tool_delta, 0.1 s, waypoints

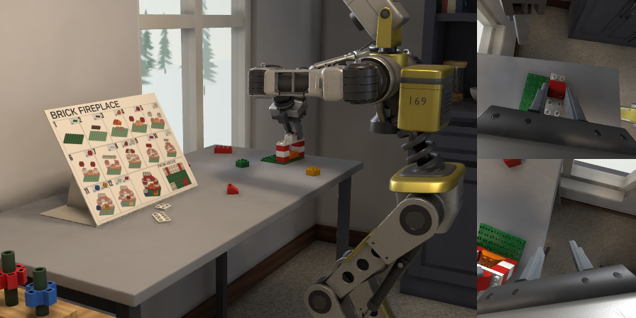R 183 405 2270, -23 97 1, 6 0 100, 50. L 194 387 2111, 31 86 40, 79 0 -61, 31. Base. Camera 479, 0 22 98, 100 0 0

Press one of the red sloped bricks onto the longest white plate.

R501501501500500499500 L498500505500499501469 B500500500
